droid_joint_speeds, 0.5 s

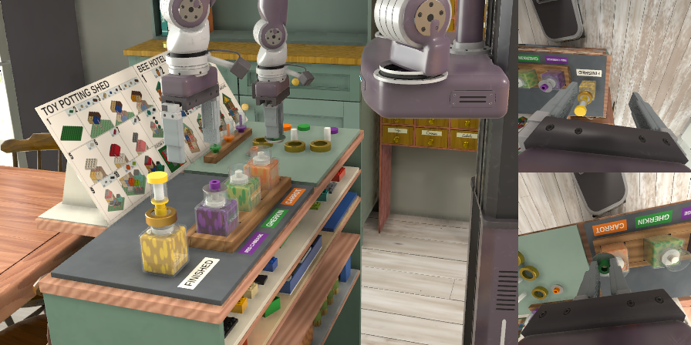R joints -19 31 31 111 -3 8 34, 351 -93 1022, -1 -1 -100, 21 98 -1, 21. L joints 30 24 21 94 0 40 -50, 414 394 1154, 1 0 -100, 34 94 0, 94. Torso joints 906. Base. Camera 120 1490 1534, 16 -92 -36, -99 -15 -4

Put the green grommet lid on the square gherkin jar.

[-0.41, 0.34, -0.26, -0.58, 0.01, 0.50, 0.39, 0.87, 0.00, 0.00, 0.00, 0.00, 0.00, 0.00, 0.00, 0.00, 0.000, 0.000, 0.000, 0.000]
